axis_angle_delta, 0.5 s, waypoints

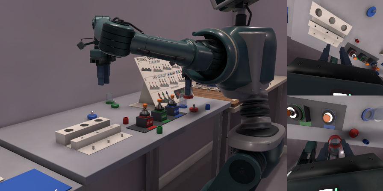R 292 -110 123, 0 -1 -100, 34 -94 1, 41. L 420 320 217, 0 0 -100, 26 -97 0, 31. Base. Camera -346 1084 406, 59 -78 -22, -80 -60 0

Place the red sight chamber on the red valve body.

right position: 5.1 19.0 2.9; rotation: 0.02 0.00 1.00 22.6; gripper: 3.1
left position: 0.0 0.0 0.0; rotation: -0.99 0.00 0.13 0.1
base: 0.0 0.0 0.0
